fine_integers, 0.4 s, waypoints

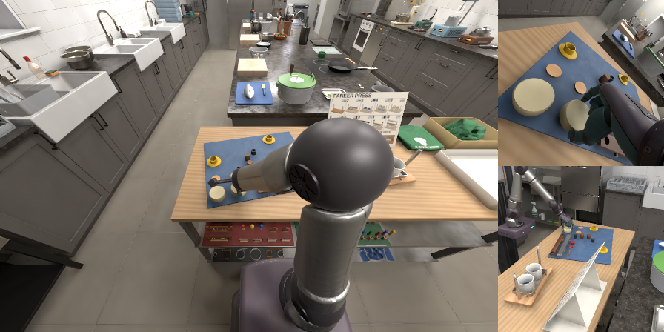R 445 199 897, 0 0 -100, 99 13 0, 42, tips 15 7 124, 15 85 125, 6 44 67, -10 41 60, -21 40 54. Base. Head 0 48. Camera 21 155 1510, 67 0 -74, 0 -100 0
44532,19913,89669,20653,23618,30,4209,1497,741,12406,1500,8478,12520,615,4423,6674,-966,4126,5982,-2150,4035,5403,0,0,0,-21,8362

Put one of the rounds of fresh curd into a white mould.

45629,12343,94773,20654,23623,33,2659,1498,1459,12407,1501,7861,12521,617,4437,6670,-971,4141,5966,-2124,4044,5385,0,17,0,-30,8360
